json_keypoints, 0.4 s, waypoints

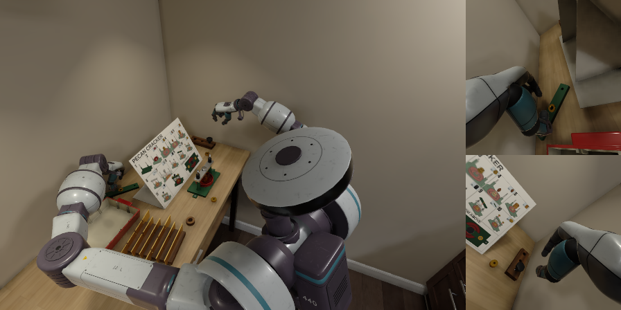R 839 -510 233, 35 -13 -93, 87 42 27, 14, tips 21 34 153, 23 82 154, 9 54 93. L 940 110 71, 5 7 -100, -65 76 2, 23, tips 24 -28 133, 25 -89 135, 9 -54 93. Base. Camera -61 406 1011, 51 -59 -63, -73 -68 6
{"right": {"points": [797.2, -493.9, 344.4, 824.8, -517.3, 228.8, 854.1, -503.0, 237.8], "thumb": [21.4, 34.1, 153.1], "index": [22.9, 82.2, 154.4], "middle": [8.6, 54.2, 93.4]}, "left": {"points": [934.0, 102.2, 190.2, 926.3, 127.0, 71.0, 954.5, 94.0, 70.2], "thumb": [23.8, -27.7, 133.1], "index": [25.0, -88.6, 135.0], "middle": [8.6, -54.3, 93.3]}, "base": [0.0, 0.0, 0.000]}

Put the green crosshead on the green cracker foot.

{"right": {"points": [797.2, -493.9, 344.6, 824.8, -517.3, 228.9, 854.1, -503.0, 238.0], "thumb": [21.5, 33.7, 153.1], "index": [22.5, 82.3, 154.4], "middle": [8.2, 54.3, 93.6]}, "left": {"points": [944.1, 115.8, 136.5, 924.4, 114.7, 16.2, 964.7, 97.0, 17.8], "thumb": [23.8, -27.5, 132.6], "index": [24.9, -88.6, 135.0], "middle": [8.6, -55.0, 92.9]}, "base": [-0.1, -0.1, 0.000]}
